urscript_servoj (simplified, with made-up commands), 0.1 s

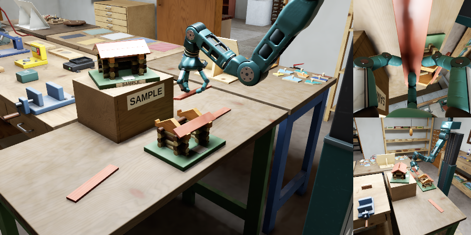R joints -6 23 98 -9 -102 -145, 485 69 161, -25 24 -94, -82 46 34, 37, tips 0 -31 138, 26 15 138, -17 10 134. Torso joints 824. Base. Camera -319 993 648, 62 -65 -44, -72 -69 1
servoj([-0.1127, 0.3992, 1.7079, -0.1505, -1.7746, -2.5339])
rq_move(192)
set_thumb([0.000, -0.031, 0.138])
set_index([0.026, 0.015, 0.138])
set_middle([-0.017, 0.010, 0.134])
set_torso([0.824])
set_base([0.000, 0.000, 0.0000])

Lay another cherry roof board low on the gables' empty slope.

servoj([-0.2561, 0.4585, 1.5951, -0.1763, -1.8656, -2.4008])
rq_move(217)
set_thumb([0.000, -0.025, 0.135])
set_index([0.018, 0.010, 0.134])
